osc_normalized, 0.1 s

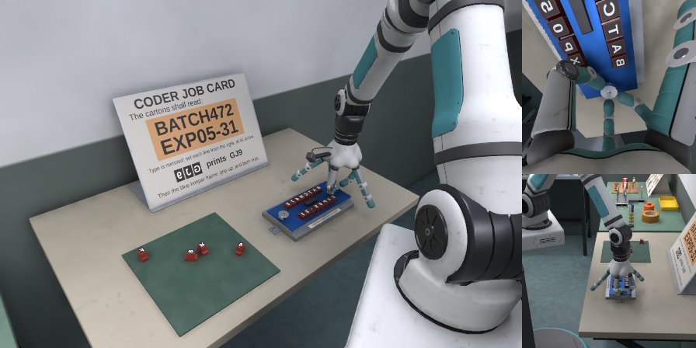R 308 -421 32, 0 0 -100, -6 -100 0, 29, tips 0 -22 132, 110 -36 132, 13 18 132, -13 18 132, -109 -36 133. Camera 174 427 604, 33 -77 -55, -90 -43 6

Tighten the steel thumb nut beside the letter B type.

[0.003, 0.002, 0.030, 0.000, 0.000, 0.000, 0.63, 0.000, 0.000, 0.000, 0.000, 0.000, 0.000, 0.000, 0.000, 0.000, 0.000, 0.000, 0.000, -0.014, -0.001, -0.013]
